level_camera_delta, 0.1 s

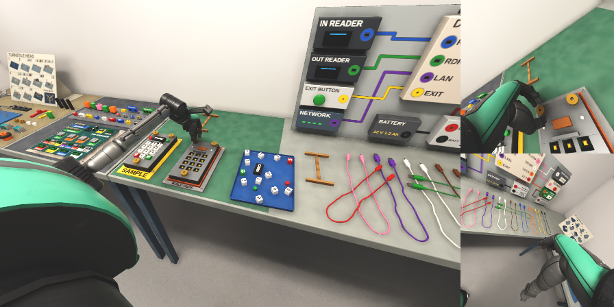R 478 143 -78, -1 100 0, 79 1 61, 96, tips 15 -12 123, 21 106 124, 4 106 125, -13 107 122, -28 104 102. L -153 446 639, 1 100 0, -10 0 -100, 27, tips 15 -26 124, 24 -68 125, 6 -69 126, -10 -42 61, -21 -39 56. Base. Camera 506, -2 64 77, 100 3 0

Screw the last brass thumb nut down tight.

R500500500 L500499501499442500501t500500500i500500500m501500500r500500502l500501502 B500500500
